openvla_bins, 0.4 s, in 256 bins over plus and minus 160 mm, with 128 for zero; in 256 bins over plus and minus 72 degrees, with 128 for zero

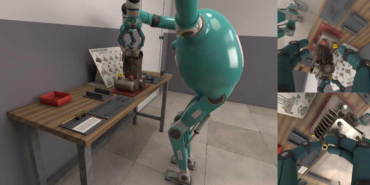R -84 -309 1133, -4 94 33, 97 -4 23, 6, tips 0 -11 130, 12 9 130, -12 14 130. L -34 -253 897, -4 82 57, -100 -4 -2, 63, tips 0 41 145, 12 -39 147, -12 -39 147. Base. Camera 1063, 4 -94 -33

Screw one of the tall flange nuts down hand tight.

131 128 128 125 202 154 0 128 129 127 128 127 127 128 126 127 128 128 128 128 128 128 128 128 128 128 128 128 128 128 128 128 128 128 128
